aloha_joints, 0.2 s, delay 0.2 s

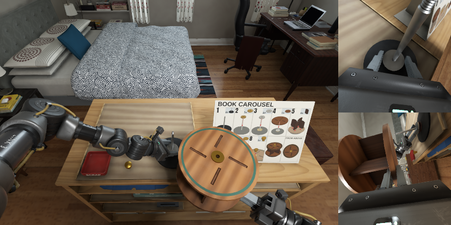R joints 22 66 -91 124 28 20 -57, 331 -170 195, 45 89 1, 1 1 -100, 12. L joints 68 28 -122 96 5 -25 -100, 543 50 55, 47 -60 -65, -78 -62 0, 59. Torso joints 929. Camera 130 10 735, 68 9 -73, 13 -99 0
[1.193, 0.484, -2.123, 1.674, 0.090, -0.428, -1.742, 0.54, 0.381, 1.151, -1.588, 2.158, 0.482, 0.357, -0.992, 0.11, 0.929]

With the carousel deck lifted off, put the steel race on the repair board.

[1.226, 0.502, -2.112, 1.726, 0.060, -0.451, -1.724, 0.45, 0.373, 1.144, -1.587, 2.150, 0.497, 0.380, -0.993, 0.00, 0.929]
